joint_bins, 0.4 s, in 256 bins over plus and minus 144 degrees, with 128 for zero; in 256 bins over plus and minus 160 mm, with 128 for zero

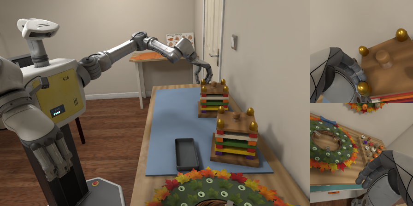R joints 94 95 -71 114 -96 76 -127, 544 -341 260, 0 0 -100, 98 -17 0, 30, tips 15 28 134, 25 73 135, 7 74 135, -11 74 132. L joints 78 94 -81 109 65 -68 79, 635 544 171, 0 -1 -100, -79 -61 1, 33, tips 14 -26 134, 25 -75 135, 7 -75 135, -11 -74 132. Torso joints 651. Base. Camera 928 -536 558, -46 79 -42, 88 47 -8

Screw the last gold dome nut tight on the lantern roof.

128 128 128 128 128 128 128 74 128 128 128 128 128 128 128 128 128 128 128 128 129 123 129 126 128 113 146 16 128 129 128 128 134 128 128 133 128 128 133 127 128 128 128 128
